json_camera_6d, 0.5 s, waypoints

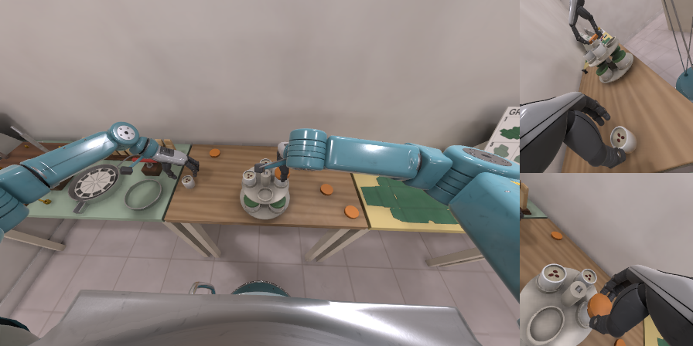R 70 -6 533, 0 60 80, 2 -80 60, 39, tips 16 19 124, 23 73 126, 5 73 125. L -282 7 648, 0 60 80, -97 19 -14, 56, tips 15 -11 124, 22 -83 126, 3 -82 125. Base. Head 2 53. Camera 1373, 0 -60 -80
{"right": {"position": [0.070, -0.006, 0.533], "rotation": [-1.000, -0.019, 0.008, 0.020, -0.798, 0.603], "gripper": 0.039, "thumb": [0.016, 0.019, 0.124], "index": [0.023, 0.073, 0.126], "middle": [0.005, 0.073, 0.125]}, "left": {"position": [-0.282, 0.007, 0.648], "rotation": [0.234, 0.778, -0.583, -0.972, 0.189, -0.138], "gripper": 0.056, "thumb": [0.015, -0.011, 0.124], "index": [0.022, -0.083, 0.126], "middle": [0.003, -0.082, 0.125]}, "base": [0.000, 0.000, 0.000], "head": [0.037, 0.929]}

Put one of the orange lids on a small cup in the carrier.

{"right": {"position": [0.070, -0.005, 0.534], "rotation": [-1.000, -0.027, -0.002, 0.020, -0.803, 0.596], "gripper": 0.024, "thumb": [0.023, 0.062, 0.106], "index": [0.020, 0.043, 0.115], "middle": [0.005, 0.056, 0.119]}, "left": {"position": [-0.282, 0.010, 0.652], "rotation": [0.235, 0.778, -0.583, -0.972, 0.189, -0.139], "gripper": 0.056, "thumb": [0.015, -0.011, 0.124], "index": [0.021, -0.083, 0.126], "middle": [0.003, -0.082, 0.125]}, "base": [0.000, 0.000, 0.000], "head": [0.037, 0.929]}
